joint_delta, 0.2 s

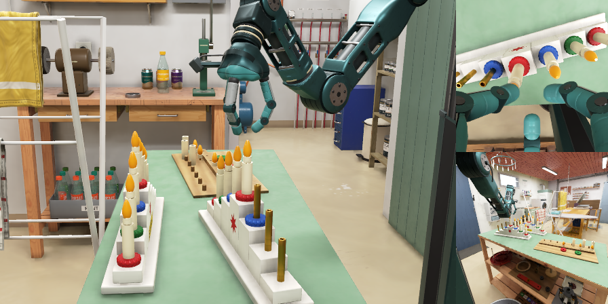R joints -40 39 103 19 -105 164, 432 343 267, -1 0 -100, -38 -93 0, 31, tips 0 -24 152, 20 11 152, -21 12 152. Torso joints 740. Base. Camera 343 1351 479, 11 -96 -25, -99 -12 1

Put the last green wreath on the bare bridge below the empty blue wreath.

R553499554494453527526t500487500i512507501m488507500 B500500500
